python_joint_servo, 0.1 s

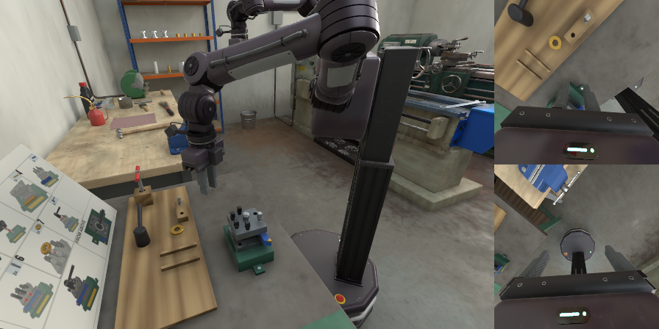R joints 156 3 -124 83 -77 68 157, 444 -20 358, 0 0 -100, 0 -100 0, 110. L joints 11 124 -22 111 -70 28 -83, 344 503 140, -1 0 -100, -14 -99 0, 26. Torso joints 692. Base. Camera 60 961 481, 31 -83 -47, -94 -34 -3
right.servo_j([2.717, 0.049, -2.173, 1.450, -1.340, 1.184, 2.737])
right.gripper.move(0.110)
left.servo_j([0.198, 2.156, -0.375, 1.929, -1.228, 0.486, -1.441])
left.gripper.move(0.026)
torso.move(0.692)
base.move(0.000, 0.000, 0.000)

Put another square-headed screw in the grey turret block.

right.servo_j([2.718, 0.049, -2.173, 1.450, -1.341, 1.187, 2.737])
left.servo_j([-0.097, 2.135, -0.085, 1.800, -1.238, 0.495, -1.046])
